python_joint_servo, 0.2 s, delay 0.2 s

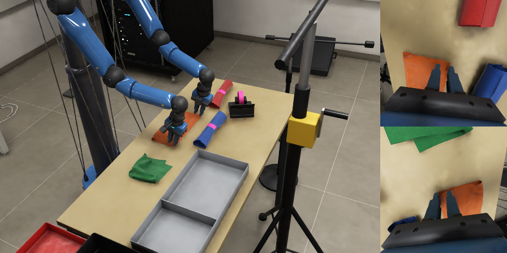R joints -4 24 58 1 -96 -85, 519 -180 32, -24 1 -97, -97 2 24, 18. L joints -16 30 49 3 -92 -76, 525 74 33, -24 1 -97, 97 -2 -24, 20. Torso joints 840. Base. Camera 1289 -1346 1165, -40 69 -60, 89 46 -6
right.servo_j([-0.071, 0.422, 1.018, 0.022, -1.676, -1.477])
right.gripper.move(0.018)
left.servo_j([-0.279, 0.522, 0.857, 0.060, -1.609, -1.319])
left.gripper.move(0.020)
torso.move(0.840)
base.move(0.000, 0.000, 0.000)

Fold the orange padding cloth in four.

right.servo_j([-0.078, 0.366, 1.171, 0.019, -1.717, -1.441])
right.gripper.move(0.022)
left.servo_j([-0.289, 0.483, 0.979, 0.053, -1.654, -1.332])
left.gripper.move(0.024)
